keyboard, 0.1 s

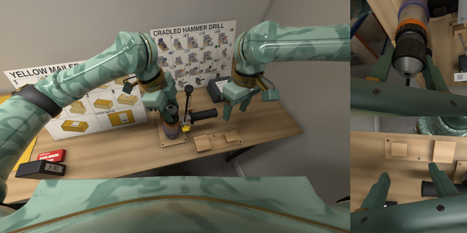R 202 363 233, 11 97 -20, -88 0 -48, 65. L -9 358 231, 36 93 -12, 32 0 95, 48. Base. Camera 553, 0 86 51, 100 0 0

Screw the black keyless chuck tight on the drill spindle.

L> a1 s1 e12 x5
